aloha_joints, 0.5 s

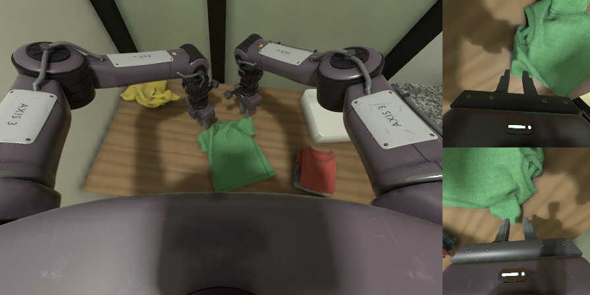R joints 82 4 -114 42 -69 12 8, 596 -102 93, -4 -2 -100, 83 56 -4, 28. L joints 84 16 -109 70 -68 3 101, 530 75 103, -3 -3 -100, -71 -70 4, 26. Torso joints 813. Base. Head 0 64. Camera 120 0 722, 43 0 -90, 0 -100 0
[1.458, 0.271, -1.901, 1.222, -1.188, 0.052, 1.754, 0.24, 1.428, 0.073, -1.989, 0.737, -1.209, 0.215, 0.134, 0.25, 0.813, 0.000, 0.000, 0.000, 0.002, 1.118]

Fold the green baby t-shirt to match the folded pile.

[1.354, 0.238, -1.936, 1.110, -1.095, 0.050, 1.665, 0.24, 1.298, -0.113, -2.151, 0.368, -1.159, 0.397, 0.195, 0.25, 0.811, 0.000, 0.000, 0.000, 0.002, 1.118]
